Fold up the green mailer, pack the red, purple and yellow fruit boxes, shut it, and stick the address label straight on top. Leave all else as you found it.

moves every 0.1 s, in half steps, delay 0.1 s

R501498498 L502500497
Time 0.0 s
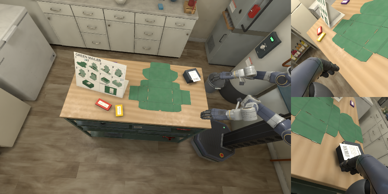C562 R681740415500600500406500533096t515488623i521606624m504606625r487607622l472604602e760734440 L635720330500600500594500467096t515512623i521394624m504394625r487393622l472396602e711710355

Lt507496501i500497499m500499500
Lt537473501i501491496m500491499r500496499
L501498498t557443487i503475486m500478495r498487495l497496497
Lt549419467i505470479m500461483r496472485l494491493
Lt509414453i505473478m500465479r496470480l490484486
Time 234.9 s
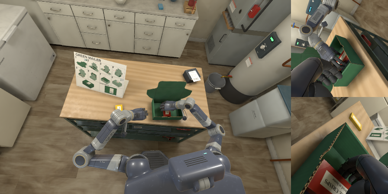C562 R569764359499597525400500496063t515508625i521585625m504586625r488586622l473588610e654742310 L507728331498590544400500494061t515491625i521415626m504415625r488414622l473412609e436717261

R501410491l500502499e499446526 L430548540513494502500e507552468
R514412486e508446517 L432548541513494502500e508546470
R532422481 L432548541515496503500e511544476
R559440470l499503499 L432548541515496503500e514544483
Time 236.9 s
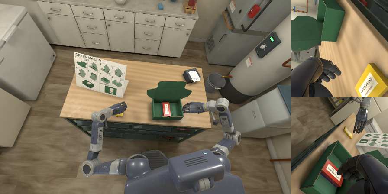C562 R602729341499597524400500496063t515508625i521585625m504586625r488586622l473585610e672730298 L471753353490577563401500485077t515499624i521407625m504407625r488406622l473407608e442741250

L503536499476498496500
L503542502472498496500
L501542503473498497500
L502536501484500499500
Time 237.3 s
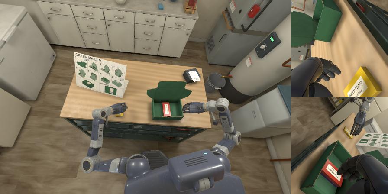C562 R602729341499597524400500496063t515508625i521585625m504586625r488586622l473585610e672730298 L471761353492587549401500484083t515502624i521404626m504404625r487404622l472403606e441739254

L501530498493500500500
L499528497e504508498
L501526498e503508495
L501514498
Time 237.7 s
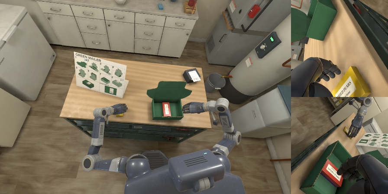C562 R602728341499597524400500496063t515508625i521585625m504586625r488586622l473585610e672730298 L471768353492589544401500484083t515503624i521404625m504404625r487403622l472403606e442740256

hold
L501498498
hold
Lt500496500i500504500m500505500r500503500l500503502
Lt500488500i500512500m500513500r500511500l500511503
Lt500488500l500509503
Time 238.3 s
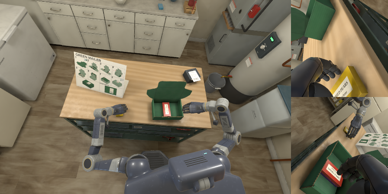C562 R602729341499597524400500496063t515508625i521585625m504586625r488586622l473585610e672730298 L471769353492589544401500484081t515502624i521405626m504405625r487404622l472404606e442741256

Lt500489500i500511500m500512501r500511500l500510501
Lt500490500i500511500m500510500r500511500
Lt500491500i500505500m500505500r500506500l500505500
Lt500495500m500501500r500505500l500505500
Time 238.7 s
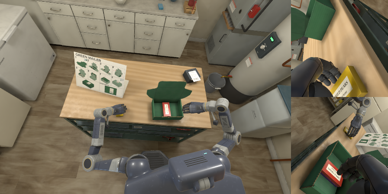C562 R602729341499597524400500496063t515508625i521585625m504586625r488586622l473585610e672730298 L471769353492589544401500484055t515489625i521419626m504419626r487419622l472417609e442741256

L499500497t501479497i500509499m501504499
Lt503466492i499517497m501509498
Lt503462490i499520496m501511497
Lt503462489i499523495m500515496r500502499l500502500
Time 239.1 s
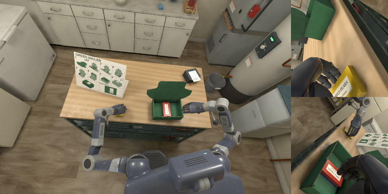C562 R602729341499597524400500496063t515508625i521585625m504586625r488586622l473585610e672730298 L471769353492589545401500484052t515486624i521419626m504419626r488423622l472422609e442741256

Lt502464490i500524495m500516496r500504499l500504500
Lt502466491i500523496m500515497
Lt502468492i500521496m501514497r500502500
Lt502471493i500519497m501513497
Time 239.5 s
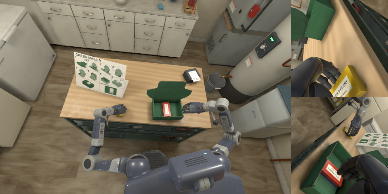C562 R602729341499597524400500496063t515508625i521585625m504586625r488586622l473585610e672730298 L471769353492589544401500484051t515486624i521420625m504419625r488427621l472426609e442741256

Lt501473494i500517497m501512497
Lt501475495m500512498
R504496491506500499500 L501486498t501477496i499516498m500511498
R509492475516500501500 L501462498
R514488464523498501500 L501434498t501477496i500515498m500510498
R516486462526498501500e518516462 L502414497e483454515
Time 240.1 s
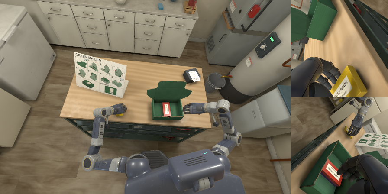C562 R603728340499596530400500496063t515508625i521585625m504586625r488586622l473585610e673731296 L471766353492589544401500484052t515487625i521420625m504420626r488427621l472426609e441739257

R512490472519498501500 L519420493506500499500t501474495i500515498e487462508
R506496484 L548446489514500497500t501473495i499516498m500511498e497494493
L575472485521500497500e505522482
R500500500500500500500 L593486483527498496500t501473494i499517497e513538480
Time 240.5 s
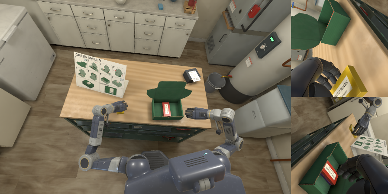C562 R605726334498591542400500495063t515508625i521585625m504586625r488586622l473585610e676734290 L476750352493587549401501484052t515487624i521420626m504420626r488427621l472426609e439733257

L603490480527498496500e516540484
L605488479524498497500e513530494
L604484481521496497500e509518511
L605482484517496499500e506506531
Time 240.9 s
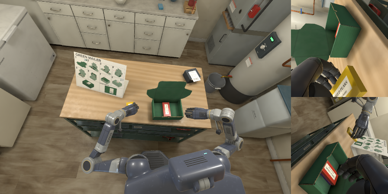C562 R605726334498591542400500495063t515508625i521585625m504586625r488586622l473585610e676734290 L497747349494577564402506483051t515487624i521420626m503420626r488427621l472426609e442741254

L604480485512496501500e506492559
L603476490504496501500
L604474495497498501500
L605474501492500502500
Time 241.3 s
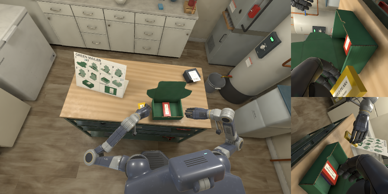C562 R605726334498591542400500495063t515508625i521585625m504586625r488586622l473585610e676734290 L520743347491571570402507480051t515487624i521420626m503420626r488427621l472426609e443739267

L604478507486502503500
L603484516482506502500e566442624
L604490521477510502500e575450608
L601496525476514501500e581460591
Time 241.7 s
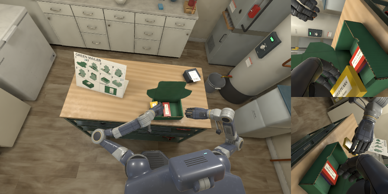C562 R605726335498591542400500495063t515508625i521585625m504586625r488586622l473585610e676734290 L543739349490577563402503481051t515487624i521420626m503420626r488427621l472426609e454728295

L596504528477516502500
L590514531478518500500
L567534526484514499500
L530562516494508498500
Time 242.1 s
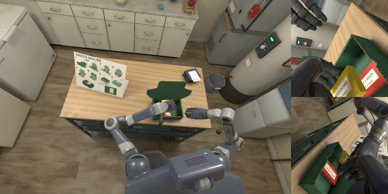C562 R605726334498591542400500495063t515508625i521585625m504586625r488586622l473585610e676734290 L565740356495588548400499492051t515487624i521420626m503420626r488427621l472426609e472721313

L506576506e502542489
L496570502e491536484
L497556501
L498542499
